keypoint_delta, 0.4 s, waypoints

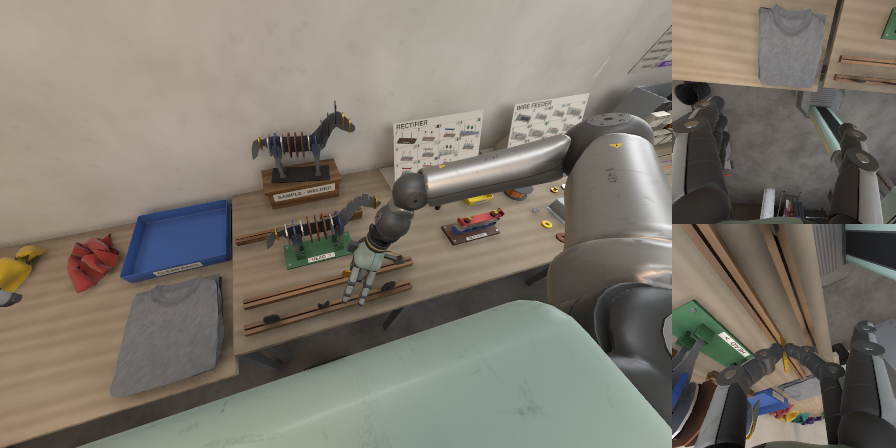R 50 615 279, -32 94 -9, -5 -11 -99, 0, tips 0 -9 144, 23 85 142, 0 7 146, -23 85 142. L -507 294 77, 0 100 0, 96 0 28, 126, tips 0 76 145, 23 -74 147, 0 -74 147, -23 -74 147. Base. Head -16 53. Camera 754, 0 80 60, 100 0 0

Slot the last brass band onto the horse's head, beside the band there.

R521421547505499533487499538t500513494i500504498m500480489r500498501 L500500500 B500500500 E501500
